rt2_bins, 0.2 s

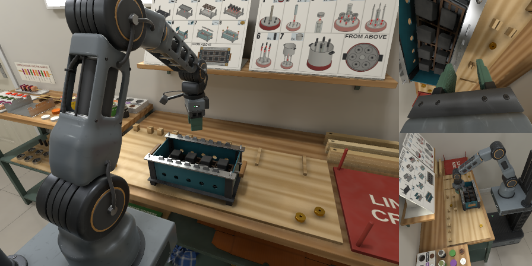R 503 -29 188, 0 0 -100, 84 55 0, 44. Base. Camera -120 -298 560, 79 32 -52, 36 -93 -3

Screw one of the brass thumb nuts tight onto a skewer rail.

0 157 135 114 128 129 159 136 128 128 128
